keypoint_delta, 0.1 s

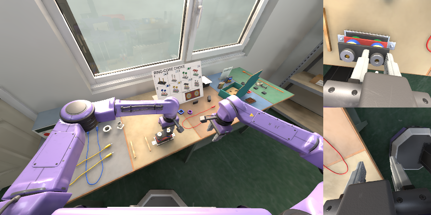R 268 510 283, 0 100 0, 18 0 -98, 51. L 39 559 335, 0 100 0, 93 0 37, 33. Base. Head 0 47. Camera 1394, 0 73 68, 100 0 0

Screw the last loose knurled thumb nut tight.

R500500500 L500500500472500478529500523 B500500500 E501500
